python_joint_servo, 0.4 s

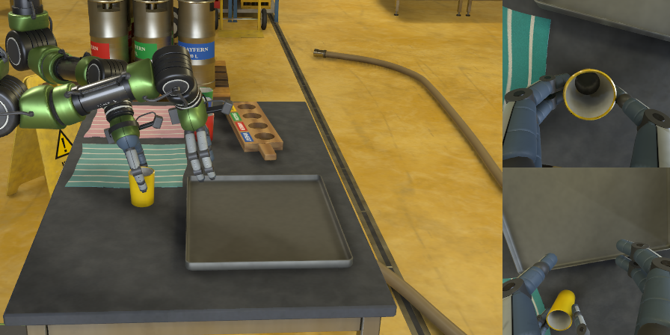R joints 0 4 105 40 -93 93, 539 -152 132, 26 0 -97, -1 -100 0, 78, tips 0 -48 145, 12 47 147, -12 47 147. L joints -45 -8 106 12 -57 140, 386 -72 58, 25 5 -97, 22 -98 0, 48, tips 0 37 145, 12 -28 146, -12 -29 146. Torso joints 720. Base. Camera 647 -1537 729, -1 92 -40, 100 2 2
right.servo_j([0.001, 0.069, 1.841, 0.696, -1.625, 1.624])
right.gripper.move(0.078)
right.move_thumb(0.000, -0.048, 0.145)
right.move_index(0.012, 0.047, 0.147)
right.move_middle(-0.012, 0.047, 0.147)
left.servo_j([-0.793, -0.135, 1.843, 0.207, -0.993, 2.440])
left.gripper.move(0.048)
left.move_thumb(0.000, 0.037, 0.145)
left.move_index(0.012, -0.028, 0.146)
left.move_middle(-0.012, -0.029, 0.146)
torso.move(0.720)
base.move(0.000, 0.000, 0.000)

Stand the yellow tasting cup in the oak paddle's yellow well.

right.servo_j([0.008, 0.062, 1.850, 0.683, -1.599, 1.660])
right.move_thumb(0.000, -0.049, 0.145)
left.servo_j([-0.769, -0.138, 1.948, 0.199, -1.095, 2.457])
left.gripper.move(0.033)
left.move_thumb(0.000, 0.025, 0.143)
left.move_index(0.012, -0.018, 0.145)
left.move_middle(-0.012, -0.018, 0.145)
